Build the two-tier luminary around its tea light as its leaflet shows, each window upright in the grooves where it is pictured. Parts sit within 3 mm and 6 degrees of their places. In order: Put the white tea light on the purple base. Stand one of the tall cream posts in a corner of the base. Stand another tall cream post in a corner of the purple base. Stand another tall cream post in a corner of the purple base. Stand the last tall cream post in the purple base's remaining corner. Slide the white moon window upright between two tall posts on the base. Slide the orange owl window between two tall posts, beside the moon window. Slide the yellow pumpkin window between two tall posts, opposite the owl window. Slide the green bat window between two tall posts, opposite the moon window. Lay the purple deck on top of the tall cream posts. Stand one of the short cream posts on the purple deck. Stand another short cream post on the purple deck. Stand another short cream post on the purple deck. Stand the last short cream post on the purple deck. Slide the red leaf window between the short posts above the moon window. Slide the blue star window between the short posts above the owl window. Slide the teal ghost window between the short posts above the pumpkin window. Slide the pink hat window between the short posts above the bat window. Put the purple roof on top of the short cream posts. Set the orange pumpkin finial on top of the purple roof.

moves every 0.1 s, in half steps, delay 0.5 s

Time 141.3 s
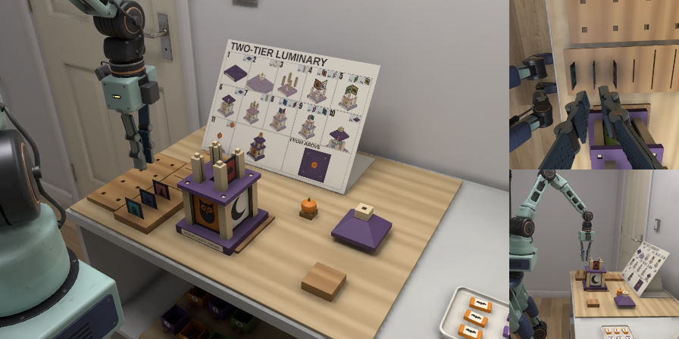C531 R437622465501600500541500591017e406493407

R500502500
hold
hold
R500514503
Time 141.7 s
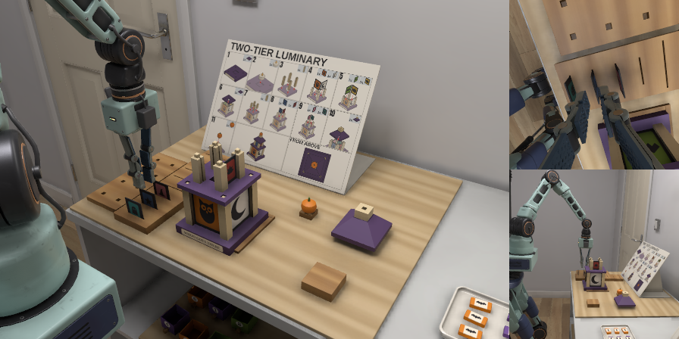C531 R436634466501600500557500582017e403498415

R501530507e495522524
R503540506
R501536501
R500522500
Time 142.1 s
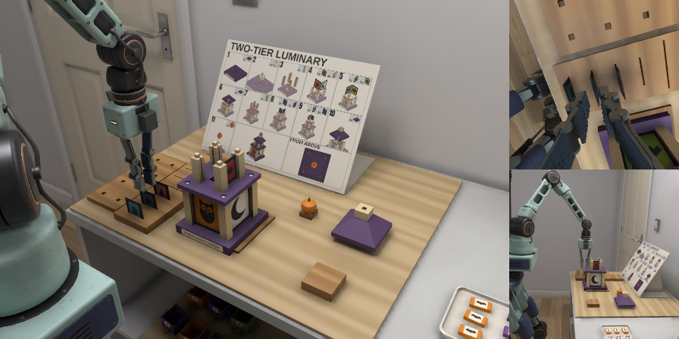C531 R436635466500600500557499582017e404499416

R499508499
hold
hold
hold
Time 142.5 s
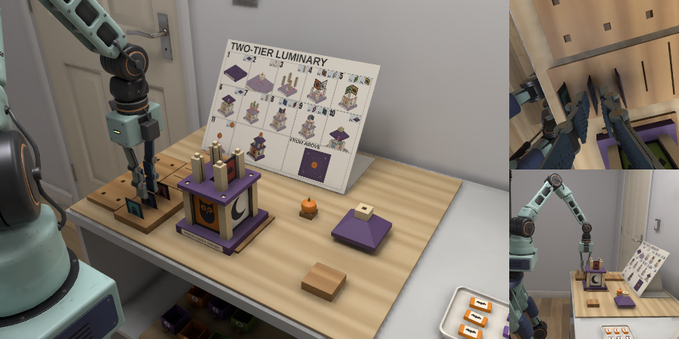C531 R436641467500600500557500582017e403503420

R500500500500500500483
hold
hold
hold
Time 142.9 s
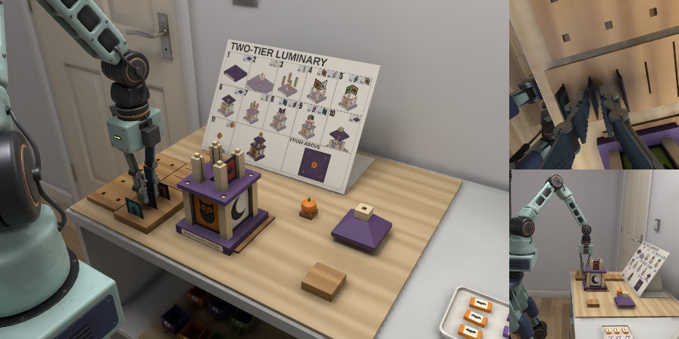C531 R436643467500600500557499582017e404504422

hold
hold
R501490501
R501474501
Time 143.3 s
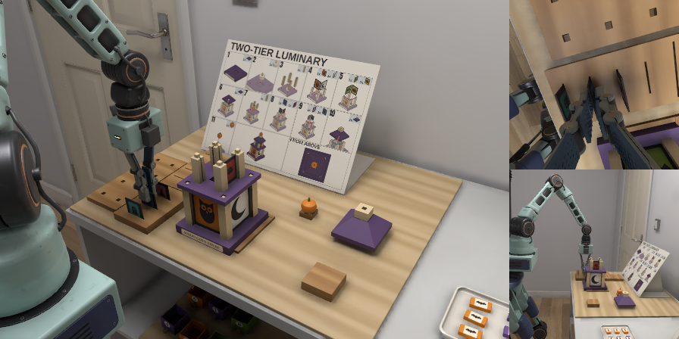C531 R436643467500600500557499582001e404504422

R500452503
R500436500
R503420497
R507408496
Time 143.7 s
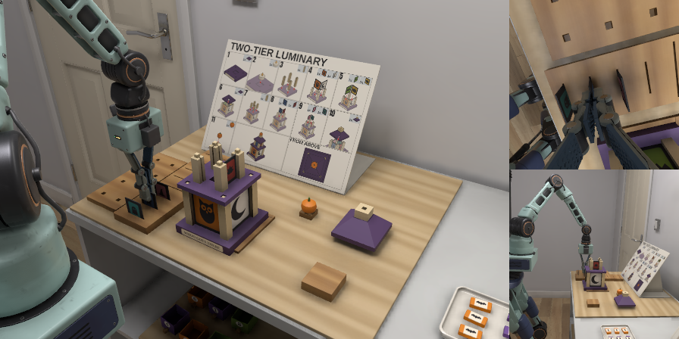C531 R436642466500600500557500582001e404504421

R517404492
R529406484
R542414477
R553420472
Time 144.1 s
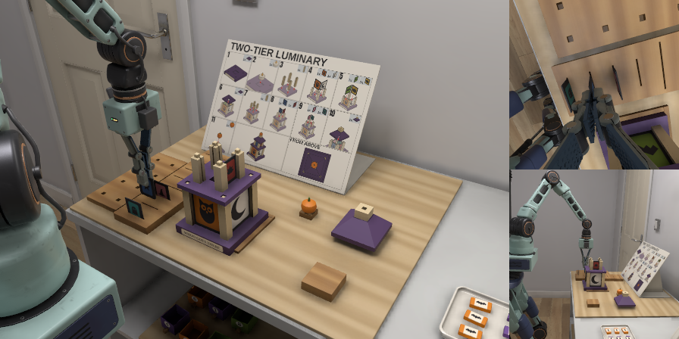C531 R436629467500600501557499582001e403497413

R564430466
R574440462
R577448459
R579452458
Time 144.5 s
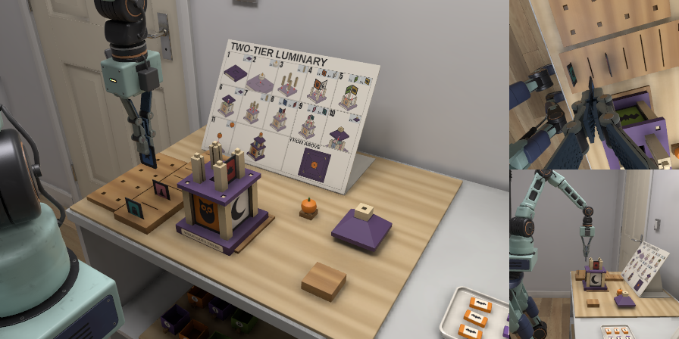C531 R440611464500600501557499582001e405490402

R576462458
R572476462
R552498473
R526522486e497506520
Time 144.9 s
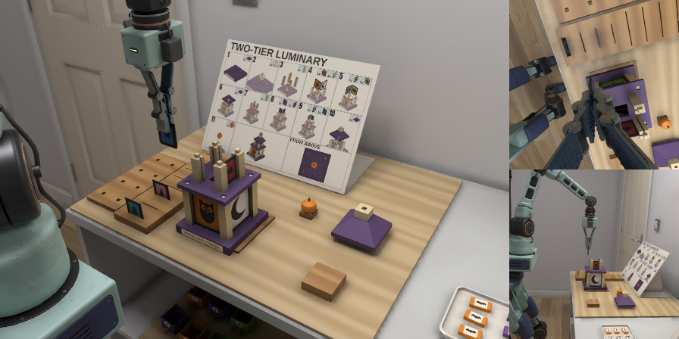C531 R457595455500600501557499582001e414484389

R506526497
R499514501
hold
R500500500
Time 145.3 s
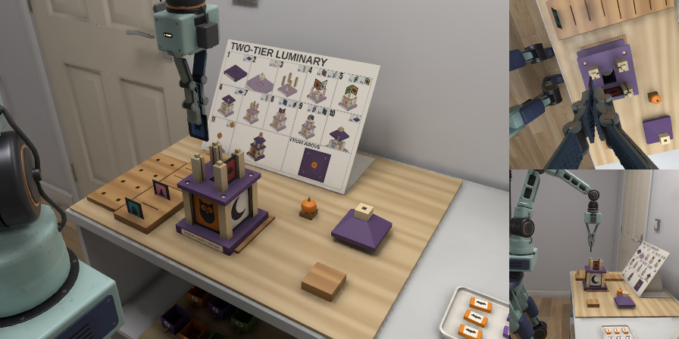C531 R471589447500600501557500582001e418482386

hold
R501508501
R501520504
R500526503
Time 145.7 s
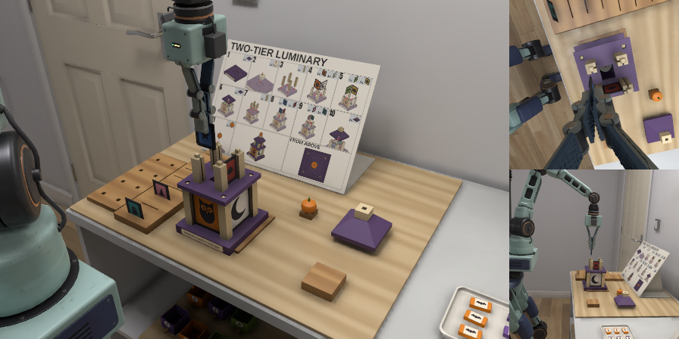C531 R472593446500600500557500582001e418483390

R500524500
R501520499
R500518500
R499516501
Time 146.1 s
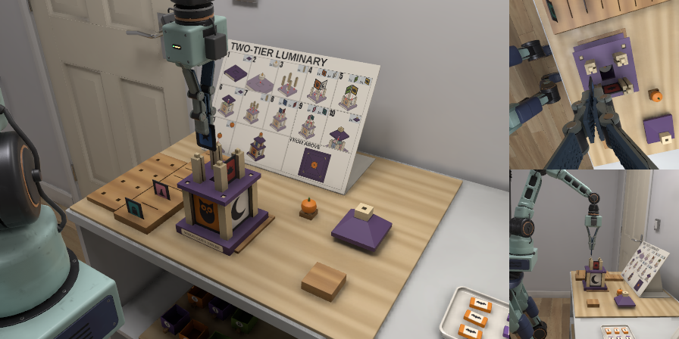C531 R472595447500600500557500582001e418484391

R500516500
R500512500
hold
hold
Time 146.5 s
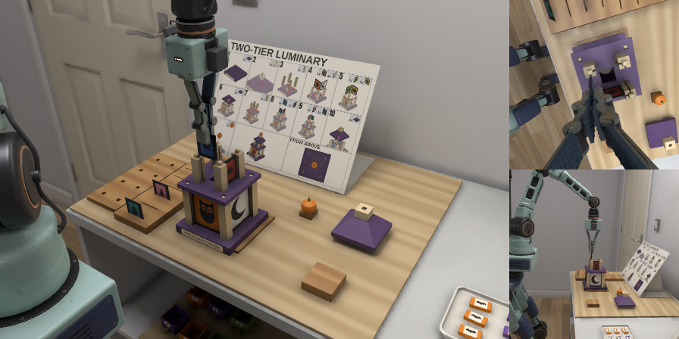C531 R473600447500600500557500582001e418485394

hold
R501518499
R500536500
R500546500
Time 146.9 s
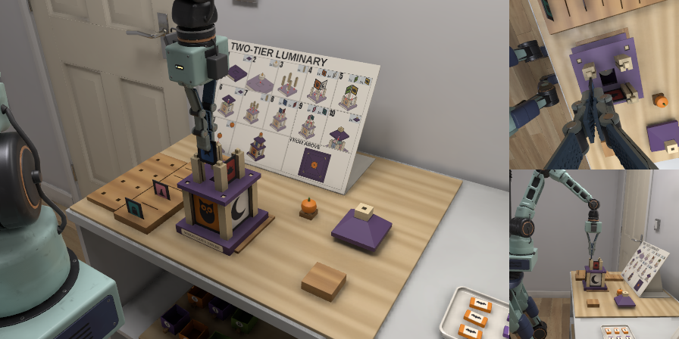C531 R472602447500600500557500582001e418486396

R500546500
R500538500
R500526500
R500512500
hold
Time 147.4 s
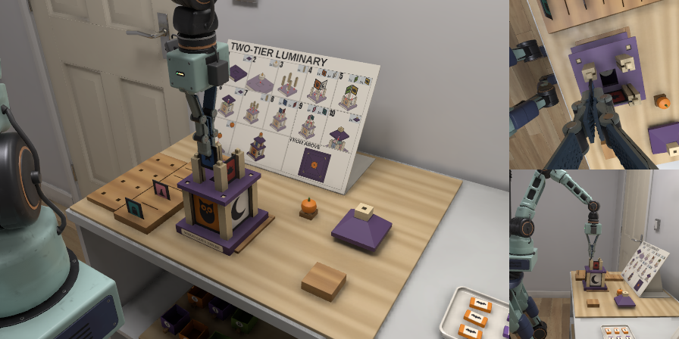C531 R472607447500600500557500582001e418488400

hold
R500504500500500500511
hold
hold
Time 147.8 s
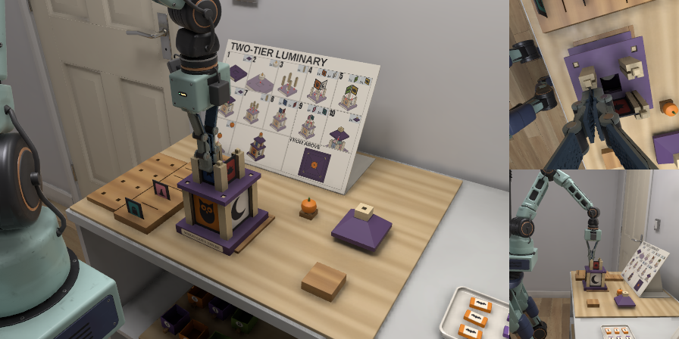C531 R473614447500600500557500582001e419489404

hold
hold
hold
R499488501
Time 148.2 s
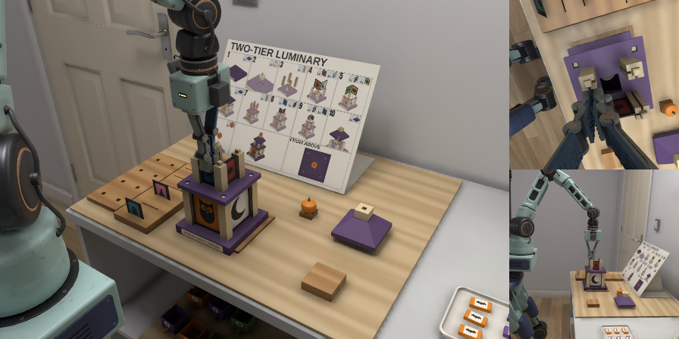C531 R473614447500600501557499582001e419489404

R500470500
R497450500
R496436501
R476438507
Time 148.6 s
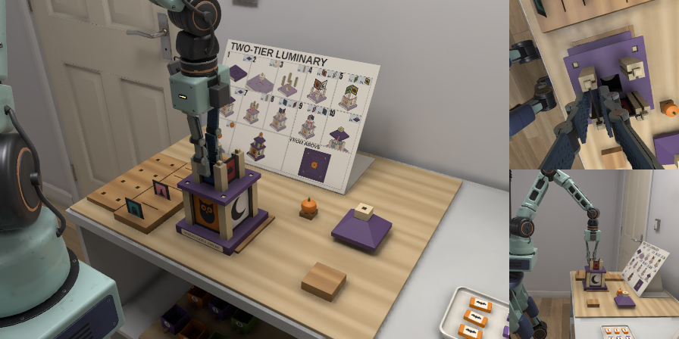C531 R473615447500600501557499582017e419490404

R445458514
R419492519
R409528521
R410552522e464510520
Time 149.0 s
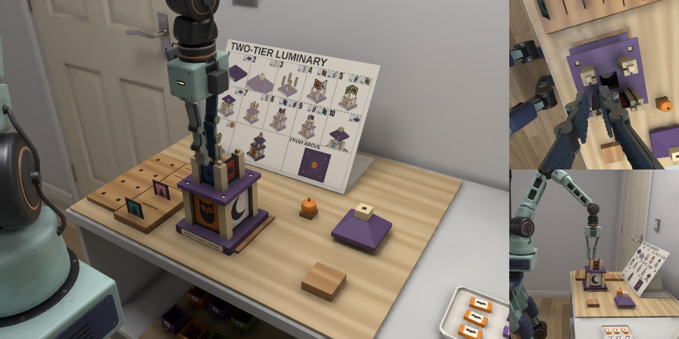C531 R472607447500600501557499582017e418487399

R409560523
R410562522
R415564521
R430574517
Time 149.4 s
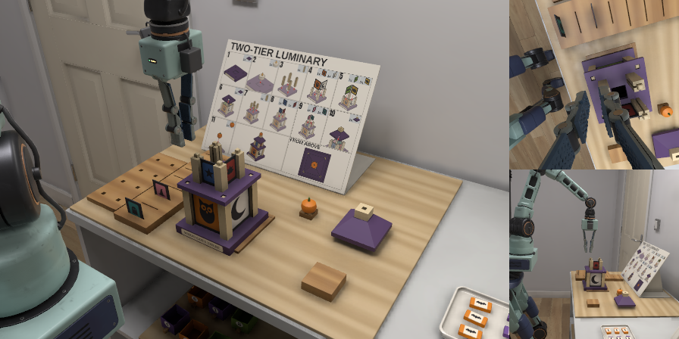C531 R459601451501600501557499582017e415484390

R450586512
R473582506
R489562503
R497538500
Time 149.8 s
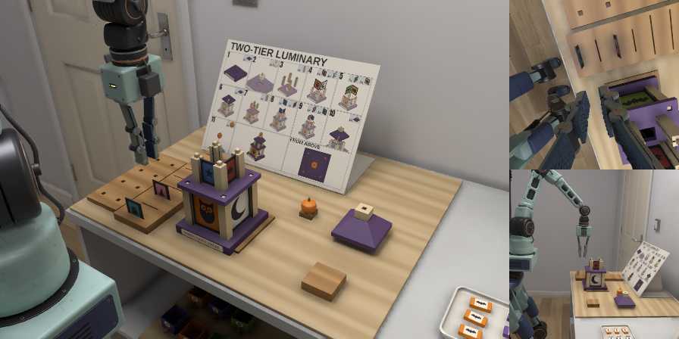C531 R438616456501600500557499582017e405488398

hold
R501502499
R500500500500500500500
hold
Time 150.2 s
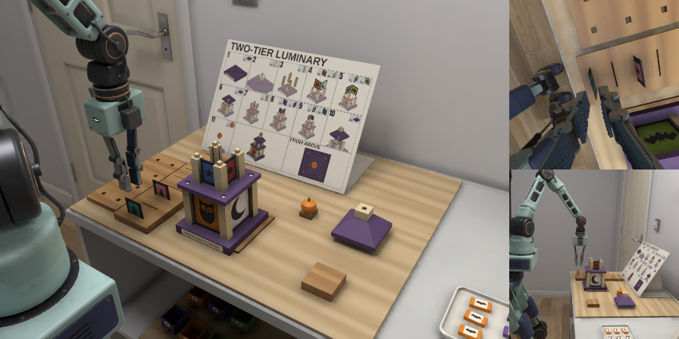C531 R430632458501600500557500582017e401495409

hold
R501516501
R500532503
R500540503
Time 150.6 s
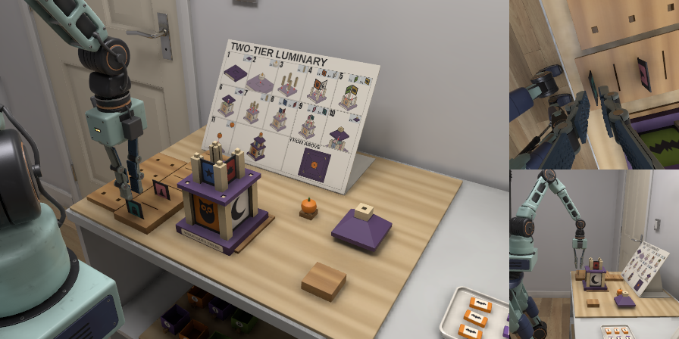C531 R430634458501600500557499582017e401496410

R500536500
R501522499
hold
hold
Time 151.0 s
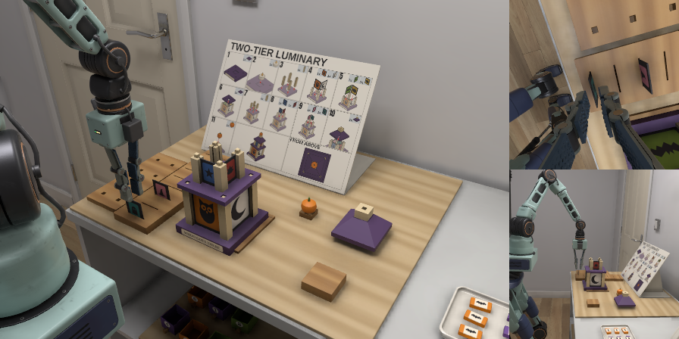C531 R430638458501600500557499582017e401498413

R500500500500500500483
hold
hold
hold
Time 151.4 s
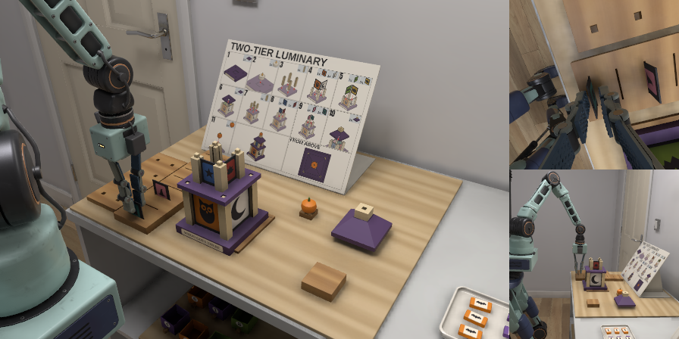C531 R430643458501600500557500582017e402500417

hold
hold
R500496500
R501480501
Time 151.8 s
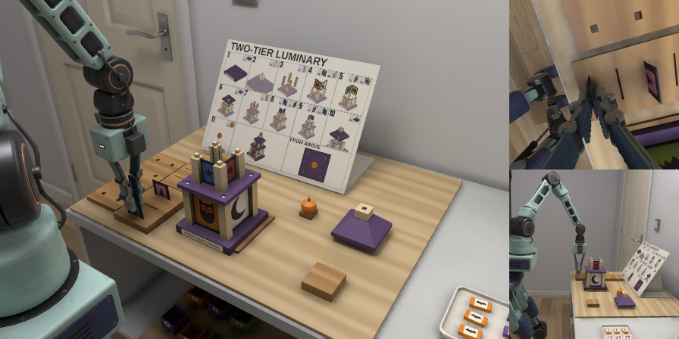C531 R430643458501600500557500582003e402500417

R501464501500498500500
R500460503500488500500
R499464501500476500500
R500466500500468500500
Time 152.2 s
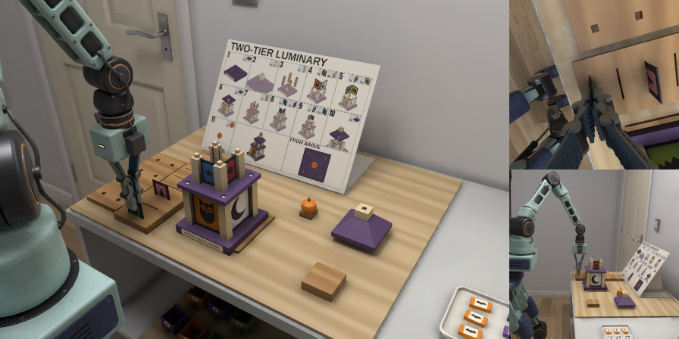C531 R430643458501600500557500582001e402500417

R501464499500464500500
R501464499500462500500
R501466499500462500500
R503468500500462500500
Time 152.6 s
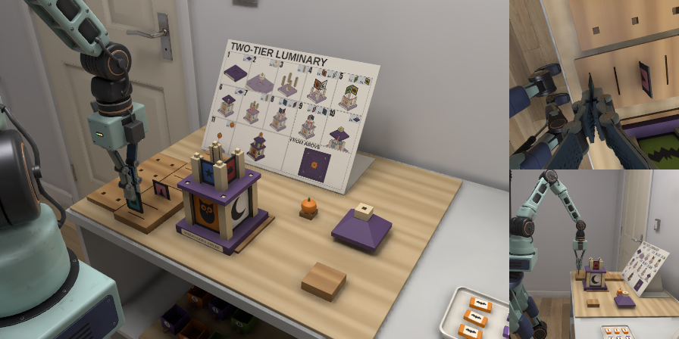C531 R430635458500600500549499587001e402496411

R506468500500462500500
R507468502499464499500
R508470500497464500500
R510470502500462500500
